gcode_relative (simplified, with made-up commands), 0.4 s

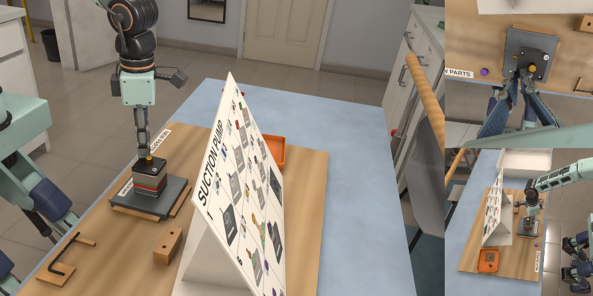R 456 17 128, 0 1 -100, 41 -91 -1, 8. Base. Camera 778 -587 569, -20 82 -54, 96 27 6

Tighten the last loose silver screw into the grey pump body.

G91 G1 X-0.1 Y0.1 Z-1.0 A0.0 B0.0 C4.4 S17.8
